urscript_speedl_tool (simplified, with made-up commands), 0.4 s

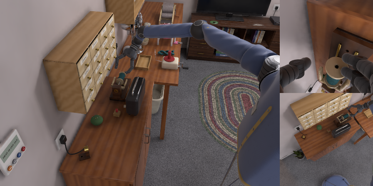R -139 957 1458, -49 68 -55, 85 51 -14, 62, tips 0 -43 177, 15 41 178, -15 42 178. Camera 1074, 0 63 77, 100 0 0

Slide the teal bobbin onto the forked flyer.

speedl(in_tool([-0.071, -0.002, 0.053, -0.01, -0.01, 0.01]), a=5)
rq_move(151)
set_thumb([0.000, 0.000, 0.000])
set_index([0.000, 0.000, 0.000])
set_middle([0.000, 0.000, 0.000])
